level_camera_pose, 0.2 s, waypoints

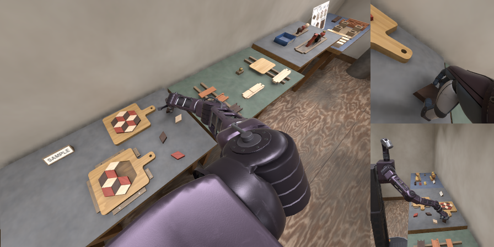R -103 681 550, 0 100 0, -31 0 95, 21, tips 14 15 91, 14 62 92, 5 37 58, -8 34 52, -17 33 47. Base. Head -40 57. Camera 705, 0 84 54, 100 0 0
R474670388500600500469500595021t500500500i500500500m500500500r500500500l500500500 B500500500 E500500

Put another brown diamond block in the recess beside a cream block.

R466663372499600499458500591006t500507498i501492498m500500497r500500497l500501497 B500499500
